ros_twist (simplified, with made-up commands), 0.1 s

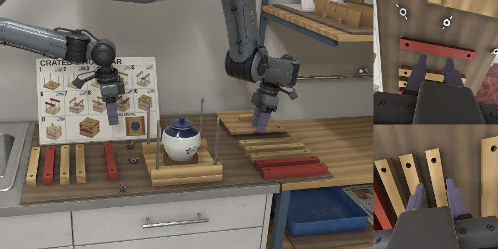R 475 -223 92, -11 13 -99, 77 64 0, 36. L 128 139 160, 7 -8 -99, -76 -64 0, 31. Base. Camera -933 -631 680, 83 40 -38, 45 -89 4

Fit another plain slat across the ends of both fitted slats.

right_twist: {linear: {x: 0.008, y: 0.005, z: -0.100}, angular: {x: 0.00, y: 0.00, z: 0.00}}
right_gripper: {position: 0.036}
left_twist: {linear: {x: 0.000, y: 0.000, z: 0.000}, angular: {x: 0.00, y: 0.00, z: 0.00}}
left_gripper: {position: 0.031}
cmd_vel: {linear: {x: 0.000, y: 0.000}, angular: {z: 0.00}}
